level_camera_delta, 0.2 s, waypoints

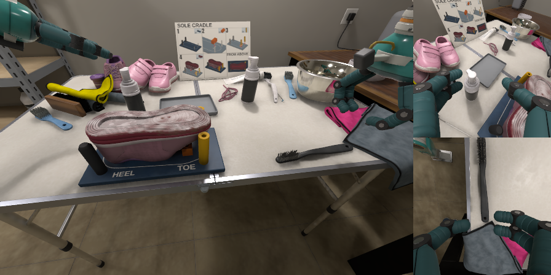R 309 186 273, 1 100 0, -22 0 98, 33, tips 0 -26 130, 12 25 131, -12 24 130. L -237 86 379, 61 52 60, 73 -7 -68, 64, tips 0 41 145, 12 -39 146, -12 -40 147. Base. Head -6 41. Camera 294, 0 66 75, 100 0 0

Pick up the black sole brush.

R500500500500500500499t500500500i500500500m500500500 L515480503490513478501t500501500i500500500m500500500 B500500500
